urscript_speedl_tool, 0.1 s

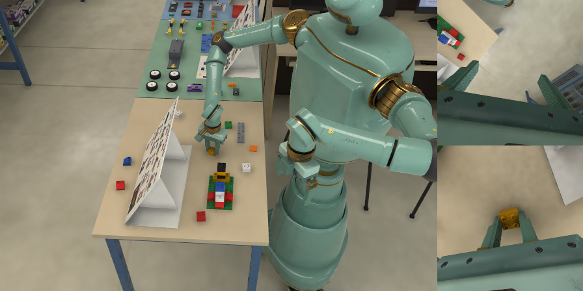R -20 1195 1190, 0 100 1, -91 -1 42, 31. L 204 838 701, 0 100 0, 47 0 -88, 110. Base. Camera 1213, 0 70 71, 100 0 0

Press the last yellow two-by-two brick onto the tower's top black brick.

speedl(in_tool([0.000, 0.000, 0.000, 0.00, 0.00, 0.00]), a=5) # right
rq_move(210) # right
speedl(in_tool([0.000, 0.000, 0.000, 0.00, 0.00, 0.00]), a=5) # left
rq_move(0) # left
set_base([0.000, 0.000, 0.00])
